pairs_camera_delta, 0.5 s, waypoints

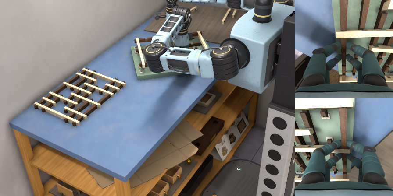R 127 -310 2134, 5 80 60, -12 -59 80, 6, tips 19 -11 130, 19 11 130, -19 12 130, -19 -10 130. L 157 -182 1957, 6 80 60, -13 -59 80, 5, tips 19 11 130, 19 -11 131, -19 -11 131, -19 11 131. Base. Camera 1911, -6 -80 -60

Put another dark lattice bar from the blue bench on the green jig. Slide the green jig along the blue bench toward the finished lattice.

R: position x=+0 y=+6 z=+5 rotation rx=-0.2 ry=-0.6 rz=-0.2 grip=-6 thumb thumb_x=+0 thumb_y=+17 thumb_z=-8 index index_x=+0 index_y=-27 index_z=-15 middle middle_x=+0 middle_y=-30 middle_z=-19 ring ring_x=+0 ring_y=+28 ring_z=-18 | L: position x=+1 y=+7 z=+8 rotation rx=+0.2 ry=-0.4 rz=-0.3 grip=-5 thumb thumb_x=+0 thumb_y=-17 thumb_z=-8 index index_x=+0 index_y=+30 index_z=-19 middle middle_x=+0 middle_y=+30 middle_z=-19 ring ring_x=+0 ring_y=-31 ring_z=-20 | base forward=+0 left=+0 turn_left=+0.0
